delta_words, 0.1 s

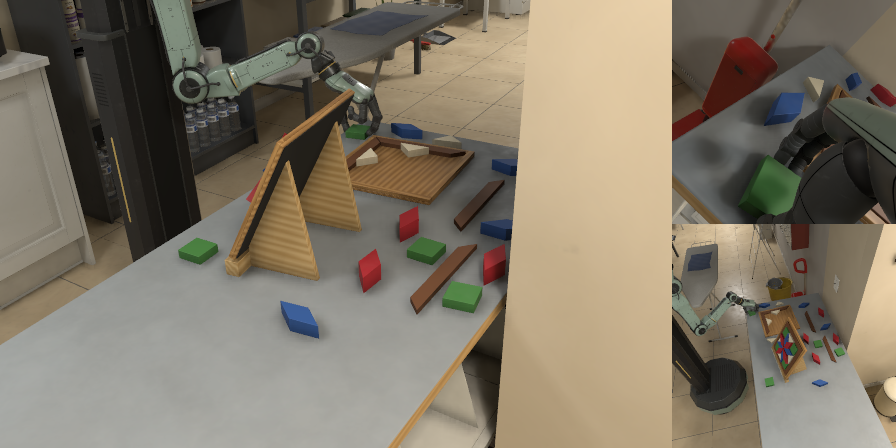R 25 730 1846, 0 100 0, 92 0 -39, 54, tips 20 19 149, 31 92 150, 8 92 150, -13 48 77. Base. Camera 755, -3 49 87, 100 5 0

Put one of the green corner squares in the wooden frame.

R right 1 up 15 near 4 ccw 2 close 15t501510499i499495499m500493499r500500497
